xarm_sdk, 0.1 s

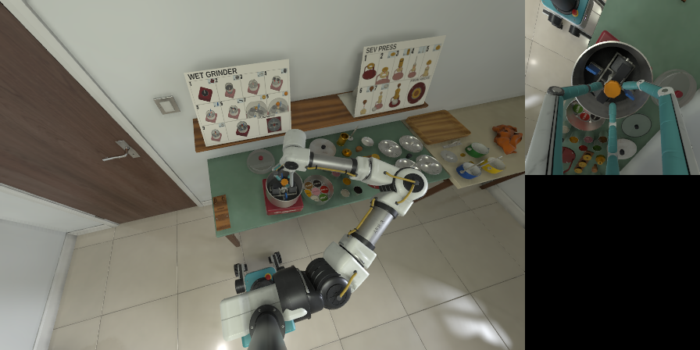R 488 -237 232, 0 0 -100, 100 -3 0, 46, tips 0 -29 200, 26 14 200, -25 15 199. Base. Camera 119 -25 1014, 48 -12 -87, -25 -97 0
arm.set_servo_cartesian([488.5, -236.6, 232.2, 179.9, -0.2, 88.2])
arm.set_gripper_position(222)
arm.move_thumb(0.0, -29.4, 199.8)
arm.move_index(25.6, 14.4, 199.6)
arm.move_middle(-24.9, 15.0, 199.2)
base.move(0.0, 0.0, 0.0)

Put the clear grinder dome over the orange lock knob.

arm.set_servo_cartesian([514.8, -230.7, 249.0, 178.3, -0.4, 85.2])
arm.set_gripper_position(221)
arm.move_thumb(0.0, -29.3, 199.8)
arm.move_index(26.3, 14.8, 199.5)
arm.move_middle(-25.1, 15.0, 199.2)
base.move(0.0, -0.1, 0.0)
